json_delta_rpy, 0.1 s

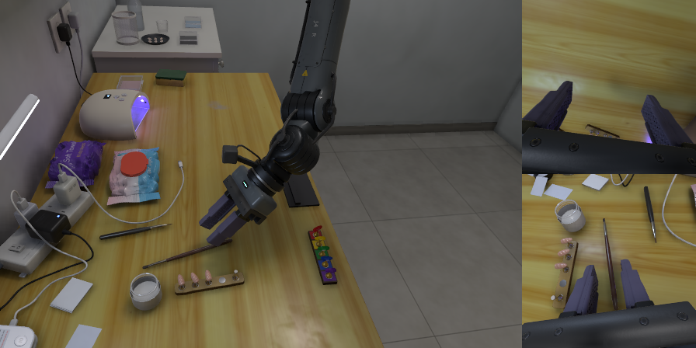R 497 -233 47, 70 20 -68, 28 -96 0, 33. L 434 167 116, 12 0 -99, 0 100 0, 94. Base. Camera 512 207 540, -16 -76 -63, -99 16 7

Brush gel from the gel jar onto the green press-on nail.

{"right": {"position": {"x": 1.2, "y": 0.4, "z": -8.2}, "grip": 0.21}}
